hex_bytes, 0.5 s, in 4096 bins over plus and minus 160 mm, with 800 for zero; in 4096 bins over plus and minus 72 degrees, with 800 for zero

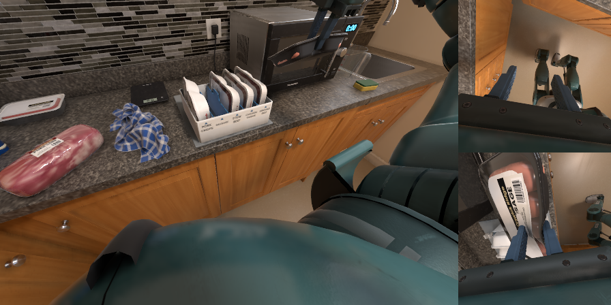R 246 120 530, -8 98 17, 40 19 -90, 26. L -356 126 34, 0 100 1, 88 0 48, 59. Base. Head -29 49. Camera 1308, 0 75 66, 100 0 0

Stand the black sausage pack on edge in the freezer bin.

BFA83BAE680F80780ACF680080080080080080075C800800800800800
